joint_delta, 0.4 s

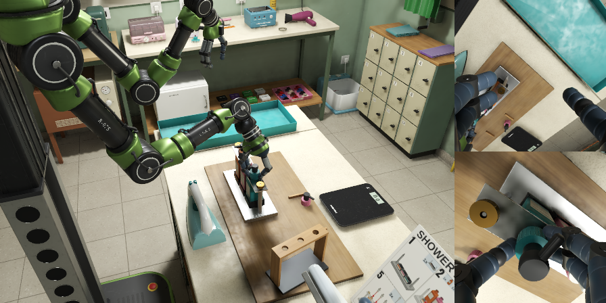R joints -22 18 83 -38 -86 -111, 585 -90 169, 0 0 -100, -65 76 0, 24, tips 0 -20 145, 12 21 146, -12 21 146. L joints 2 26 121 -24 -111 -159, 555 277 434, 0 0 -100, 79 62 0, 69, tips 0 44 146, 12 -43 147, -12 -43 147. Torso joints 832. Base. Camera 236 -1040 1006, 21 78 -59, 96 -28 -3

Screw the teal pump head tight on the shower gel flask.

R500501498499500500485t500519492i500485495m500485495 L500501500500500500501t500500500i500500500m500500500 B500500500
